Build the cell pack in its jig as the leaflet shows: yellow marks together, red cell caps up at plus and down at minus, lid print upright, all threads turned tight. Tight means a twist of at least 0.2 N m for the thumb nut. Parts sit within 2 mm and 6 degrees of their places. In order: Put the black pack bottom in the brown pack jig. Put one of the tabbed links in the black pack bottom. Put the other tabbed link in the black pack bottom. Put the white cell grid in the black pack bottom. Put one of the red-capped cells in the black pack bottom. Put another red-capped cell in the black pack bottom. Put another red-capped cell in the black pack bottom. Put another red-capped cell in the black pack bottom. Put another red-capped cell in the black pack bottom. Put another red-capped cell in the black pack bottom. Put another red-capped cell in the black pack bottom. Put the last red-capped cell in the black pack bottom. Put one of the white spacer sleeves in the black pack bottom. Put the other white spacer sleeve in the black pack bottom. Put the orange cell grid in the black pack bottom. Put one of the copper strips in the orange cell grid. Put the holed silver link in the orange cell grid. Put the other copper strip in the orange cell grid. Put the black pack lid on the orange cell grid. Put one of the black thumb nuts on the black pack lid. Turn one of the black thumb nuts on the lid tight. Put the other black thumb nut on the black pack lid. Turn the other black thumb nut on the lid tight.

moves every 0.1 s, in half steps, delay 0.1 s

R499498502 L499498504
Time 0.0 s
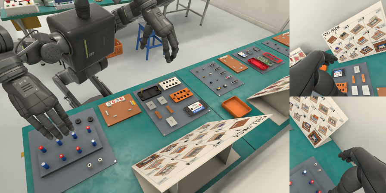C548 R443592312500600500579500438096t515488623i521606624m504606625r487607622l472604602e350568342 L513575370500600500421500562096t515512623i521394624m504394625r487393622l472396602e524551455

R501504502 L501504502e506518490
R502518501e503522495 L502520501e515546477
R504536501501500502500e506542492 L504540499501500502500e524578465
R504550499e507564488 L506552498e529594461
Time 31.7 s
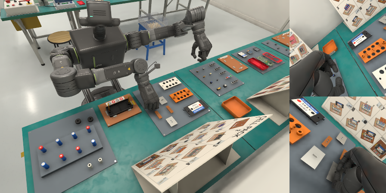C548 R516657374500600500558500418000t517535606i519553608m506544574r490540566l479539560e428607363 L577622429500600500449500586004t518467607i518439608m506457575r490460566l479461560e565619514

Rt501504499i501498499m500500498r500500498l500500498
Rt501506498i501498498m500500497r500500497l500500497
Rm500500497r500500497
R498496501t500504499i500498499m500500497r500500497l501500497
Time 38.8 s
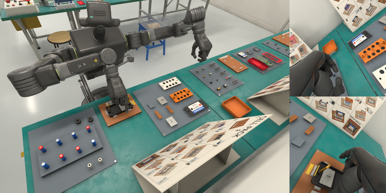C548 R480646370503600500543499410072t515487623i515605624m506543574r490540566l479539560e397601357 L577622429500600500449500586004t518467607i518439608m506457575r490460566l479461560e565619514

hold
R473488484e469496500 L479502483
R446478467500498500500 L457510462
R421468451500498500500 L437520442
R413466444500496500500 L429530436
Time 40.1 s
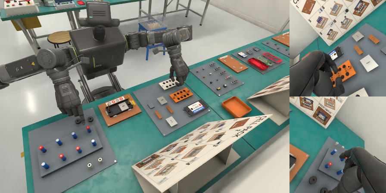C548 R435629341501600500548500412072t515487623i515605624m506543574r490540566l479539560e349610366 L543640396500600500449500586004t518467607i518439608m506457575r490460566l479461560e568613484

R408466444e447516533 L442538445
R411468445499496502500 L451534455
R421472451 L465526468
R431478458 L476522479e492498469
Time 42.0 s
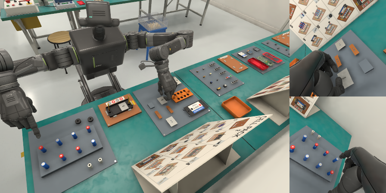C548 R410621325500600500551500414072t515487623i515605624m506543574r490540566l479539560e337615373 L532649384500600500449500586004t518467607i518439608m506457575r490460566l479461560e565613470

Rt500511502i500485502 L501524502
Rt500512501i500485501 L503530503
Rt500511500i500489499 L503524503
Ri500490500 L501520504
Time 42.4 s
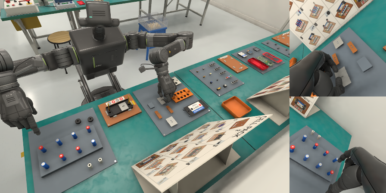C548 R410621324500600500551500414053t515498625i515589626m506543574r490540566l479539560e337615373 L532654384500600500449500586004t518467607i518439608m506457575r490460566l479461560e566615470

Ri500488500 L499516502
Rt500503498i500488500 L499510502
Rt500509500i500488500 L501504502
Rt500512500i500489500
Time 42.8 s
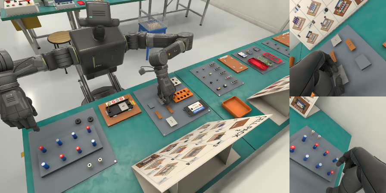C548 R410621324500600500551500414036t515507624i515573625m506543574r490540566l479539560e337615373 L532657384500600500449500586004t518467607i518439608m506457575r490460566l479461560e566617470

Rt500512500i500495500
Rt500510500i500495500
Rt500510500
Rt500511500 Lt500496500i501504500
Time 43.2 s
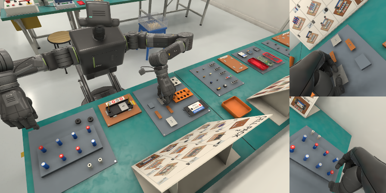C548 R410621325500600500551500414020t516519624i516566626m506543574r490540566l479539560e337615373 L532657384500600500449500586004t518467607i518439608m506457575r490460566l479461560e566617470

Rt500503500i500495499 Lt500495500i501505500
Rt499500500i499500500
Rt499502500 Li500505500
Li500505500
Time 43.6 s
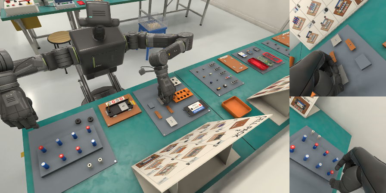C548 R410621324500600500551500414013t515525625i515564626m506543574r490540566l479539560e337615373 L532657384500600500449500586000t518462607i519444608m506457575r490460566l479461560e566617470

Lt500499500
Lt500497500i501503500
Rt500501500 Lt500496500
Lt500499499i500502499m500500499r500500499
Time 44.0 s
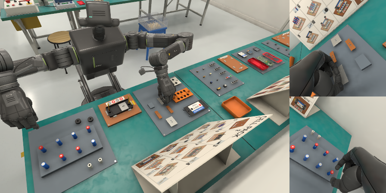C548 R410621325500600500551500414011t515528625i515565626m506543574r490540566l479539560e337615373 L532657384500600500449500586000t518461607i520447608m506457574r490460566l479461560e566617470

Lt500497497i500504497m500500497r500500497l501500498
L501494502
L501484502t501495498i501505498m500500497r500500497l501500497
L496472501t501496498m500500497r500500497
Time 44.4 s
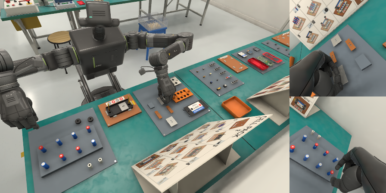C548 R410621324500600500551500414010t515529625i515565626m506543574r490540566l479539560e337615373 L532656384500600500449500586000t518461606i519448608m506457571r490460563l479461557e566616470

L489462499i501504498m500500497r500500497l501500497
L474454495m500500497r500500497
L449446487500498500500e478462454
L424446479500496500500m500500497r500499497l500500498e466454435
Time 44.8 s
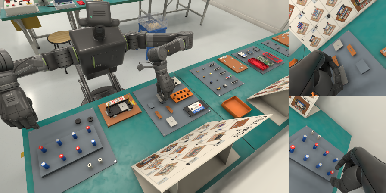C548 R410621325500600500551500414010t515529625i515565626m506543574r490540566l479539560e337615373 L529649383500600500449500586000t518461606i520449608m506456568r490460560l480461555e565614468

L408452475500494500500e457454423
L404460474m500500497r500499498l500499498e450458422
L402468474500496500500
L400470473500494500500m500499498r499499499l500499499
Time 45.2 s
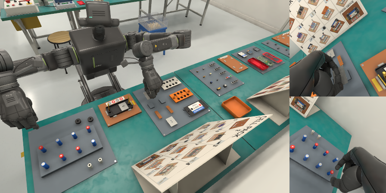C548 R409621324500600500551500414010t515529625i515565626m506543574r490540566l479539560e337615373 L510641378500600500447500585000t518461606i520449608m506456565r491459558l479460552e557605454

L400476475
L400478473498496501500
L402482474498496501500m500499499r500499499l500499499e423474436
L407490475500494500500e420476440
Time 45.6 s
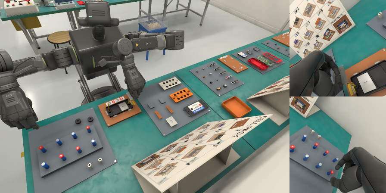C548 R409621324500600500551500414010t515529625i515565626m506543574r490540566l479539560e337615373 L490636372500600500444500583000t518461606i520448608m506455563r490459557l479459552e544598439

L418496478e427484449
L431506481498496501500e441498458
L453512488e459502471
L474514495
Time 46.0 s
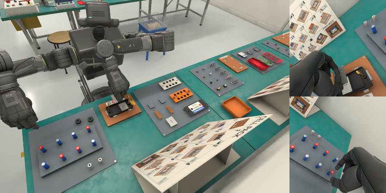C548 R409621324500600500551500414010t515529625i515565626m506543574r490540566l479539560e337615373 L474636367500600500441500581000t518461606i520448608m506455562r490458556l478459551e529595428

L490508501
L497502503501500502500
hold
L501498502
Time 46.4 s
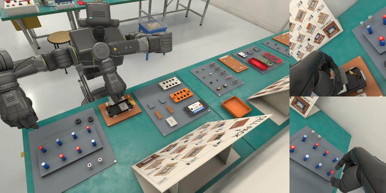C548 R410621325500600500551500414010t515529625i515565626m506543574r490540566l479539560e338616373 L472638367500600500441500581000t518461606i520448608m506455562r490458556l478459551e526595426

hold
L501512502501502498500
L501532502501506496500
L499548502
L499554502
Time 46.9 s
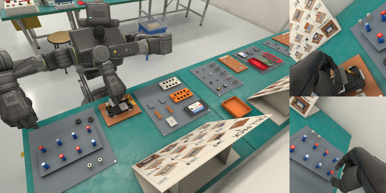C548 R409621324500600500551500414010t515529625i515565626m506543574r490540566l479539560e338616373 L472644366502600501443500582000t518461606i520448608m506455562r490458556l478459551e527598425

L501548502502500499500
L501544504
L501532504e501512496
L499524504
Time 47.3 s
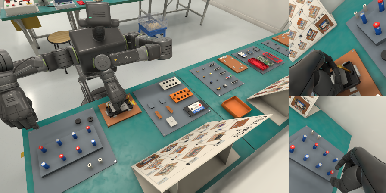C548 R409621324500600500551500414010t515529625i515565626m506543574r490540566l479539560e338616373 L472653367502600502443500582000t518461606i520448608m506455562r490458556l478459551e527603423

L501512502498500501500
L501512502
hold
L502500501
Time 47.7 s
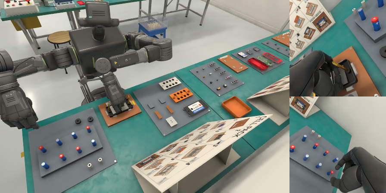C548 R409621324500600500551500414010t515529625i515565626m506543574r490540566l479539560e337615373 L472656366502600501443500582000t518461606i520448608m506455562r490458556l478459551e527603423

L504498501
L504498501
L504498501
hold
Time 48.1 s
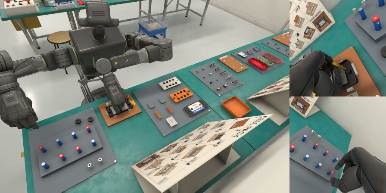C548 R409621324500600500551500414010t515529625i515565626m506543574r490540566l479539560e337615373 L472656366502600501443500582000t518461606i520449608m506455562r490458556l478459551e528604423

hold
Lr500499499
Lt500499499i500501499r500499500
L501496502t500501500i500499500r500501500
Lt500501500r500501500
Lt500502500i500498500
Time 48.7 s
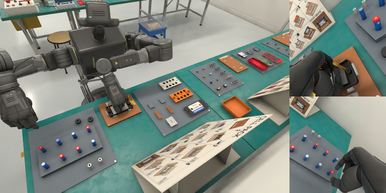C548 R409621324500600500551500414010t515529625i515565626m506543574r490540566l479539560e337615373 L472656366502600501443500582000t518462606i519448608m506455562r490458556l478459551e528604423

Lt500502500i500497500
Lt500504500i499494500m500500501r500500501l500500501
Lt500505500i498490500m500501505r500501504l501502503
Lt500503500i498490501m500501506r500501503l501502505
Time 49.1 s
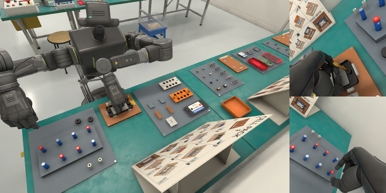C548 R409621325500600500551500414010t515529625i515565626m506543574r490540566l479539560e337615373 L472656366502600501443500582001t518465606i519444607m506455563r490458557l478459552e528604423

Li499493500m500500506r500501506l500501503
Li500498500m500500506l500500502
Li500500501m500501505r500501503l500500502
L501496502m500500502r500500502
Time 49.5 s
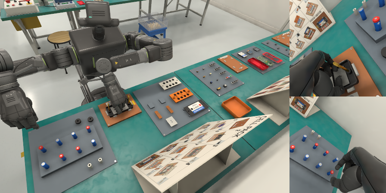C548 R409621324500600500551500414010t515529625i515565626m506543574r490540566l479539560e337615373 L472656366502600501443500582006t518467606i518436607m506456571r490460563l478461556e528604423

L501492504i500501501m500500502r500500502l500500502
L501486504i500501500
L501474502i500502500r500500502l500500502
L501464502
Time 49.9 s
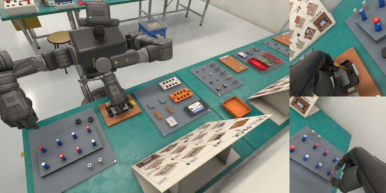C548 R410621324500600500551500414010t515529625i515565626m506543574r490540566l479539560e337615373 L472654366502600501443500582006t518467606i518437608m506456574r490460565l478461558e528603424

L501458502l501500501
L501458502
L501472502
L501486502
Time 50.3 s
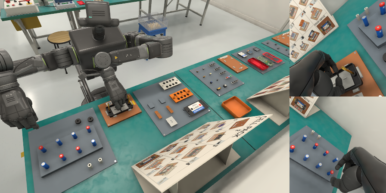C548 R409621325500600500551500414010t515529625i515565626m506543574r490540566l479539560e337615373 L472647366502600501443500582005t518467606i518438608m506456574r490460566l479461559e527599425

hold
hold
hold
Lt500502503i500498503m500500502
Lt500512512i498486513m499499516
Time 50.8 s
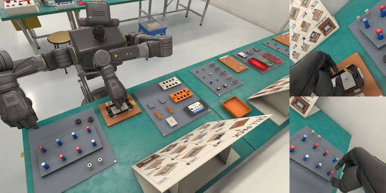C548 R409621324500600500551500414010t515529625i515565626m506543574r490540566l479539560e337615373 L472646366502600501443500582006t518468607i518438609m506456575r490460566l479461559e527599425

Lt501529518i502470517m498481539
Lt499536513i503463510m497450546
Lt499528504i504474501m500446531
Lt497517498i505490499m502462510
